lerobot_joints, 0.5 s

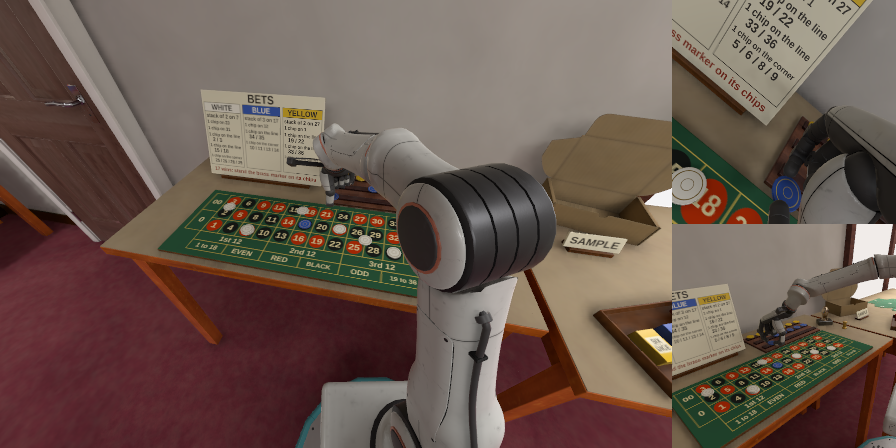R joints -17 14 96 -34 41 27, 702 161 52, 2 1 -100, 99 -10 2, 18, tips 24 39 154, 25 94 156, 9 63 93, -14 59 83, -31 58 76. Torso joints 335. Base. Camera 24 156 565, 73 -1 -69, -2 -100 0
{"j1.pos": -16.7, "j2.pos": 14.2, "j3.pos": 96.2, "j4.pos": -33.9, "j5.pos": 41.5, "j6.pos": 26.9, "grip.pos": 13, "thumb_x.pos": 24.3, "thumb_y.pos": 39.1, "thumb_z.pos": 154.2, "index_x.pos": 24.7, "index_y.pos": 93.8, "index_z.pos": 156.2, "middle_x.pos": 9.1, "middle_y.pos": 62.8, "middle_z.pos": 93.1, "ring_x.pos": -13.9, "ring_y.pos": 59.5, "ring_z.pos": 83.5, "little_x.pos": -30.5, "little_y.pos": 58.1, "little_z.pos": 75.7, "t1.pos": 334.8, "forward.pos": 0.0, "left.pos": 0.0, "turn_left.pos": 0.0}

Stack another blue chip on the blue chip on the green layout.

{"j1.pos": -29.2, "j2.pos": 9.8, "j3.pos": 103.3, "j4.pos": -48.0, "j5.pos": 49.2, "j6.pos": 48.7, "grip.pos": 2, "thumb_x.pos": 24.1, "thumb_y.pos": 41.3, "thumb_z.pos": 153.4, "index_x.pos": 25.1, "index_y.pos": 90.9, "index_z.pos": 155.1, "middle_x.pos": 9.0, "middle_y.pos": 62.9, "middle_z.pos": 93.7, "ring_x.pos": -14.0, "ring_y.pos": 59.7, "ring_z.pos": 83.2, "little_x.pos": -30.0, "little_y.pos": 57.9, "little_z.pos": 76.3, "t1.pos": 334.8, "forward.pos": -0.1, "left.pos": -0.2, "turn_left.pos": 0.0}
